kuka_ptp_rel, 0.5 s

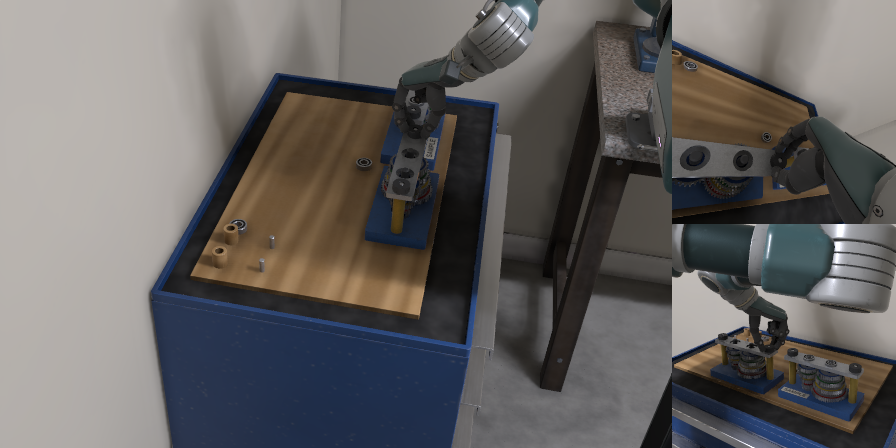R joints 73 65 -92 140 33 -92 102, 420 -202 124, 4 -2 -100, 90 -43 4, 19, tips 16 30 124, 25 63 125, 6 64 125, -10 43 56, -22 42 51. Torso joints 863. Base. Camera 333 950 831, 14 -77 -62, -98 -21 3

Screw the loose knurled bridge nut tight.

PTP_REL {A1 0.87, A2 14.11, A3 -0.70, A4 -2.03, A5 6.29, A6 35.33, A7 -40.06}
GRIP(22.6)
SET_thumb({thumb_x -2.3, thumb_y -14.8, thumb_z 4.1})
SET_index({index_x 1.6, index_y 9.2, index_z 1.8})
SET_middle({middle_x 0.3, middle_y 8.5, middle_z 2.8})
